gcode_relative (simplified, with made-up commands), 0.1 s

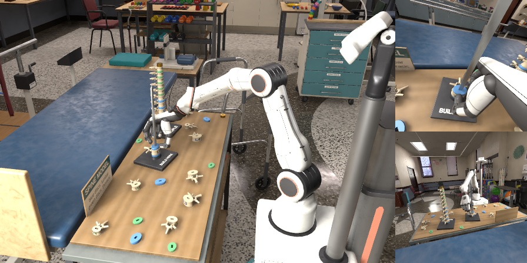R 655 -294 82, 16 31 -94, 88 -47 -1, 24, tips 24 34 155, 24 98 156, 9 62 104, -14 58 89, -30 55 80. Base. Camera 229 1028 903, 15 -87 -48, -98 -17 0

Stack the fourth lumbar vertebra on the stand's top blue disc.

G91 G1 X-5.4 Y-5.7 Z10.4 A1.0 B1.1 C-1.7 S33.2
M100 (thumb) -2.0 -2.1 3.0
M100 (index) -1.0 2.8 4.0
M100 (ring) 0.1 -0.5 1.1
